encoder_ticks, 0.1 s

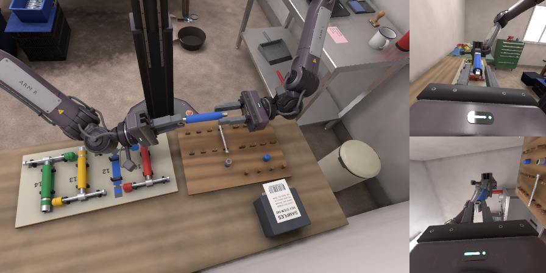R joints 53 39 -110 80 41 53 -19, 438 14 1012, 0 98 21, 0 21 -98, 17. L joints 36 61 -71 88 -19 63 35, 436 131 1010, 0 -100 1, -100 0 0, 33. Torso joints 840. Base. Camera 754 -50 1522, -44 21 -87, 23 97 11
2651,2488,795,2959,2510,2654,1833,17,2459,2737,1237,3045,1830,2769,2451,33,840,0,0,2048

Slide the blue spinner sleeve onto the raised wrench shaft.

2648,2488,798,2957,2512,2656,1834,0,2495,2767,1210,3033,1795,2777,2430,33,840,0,0,2048
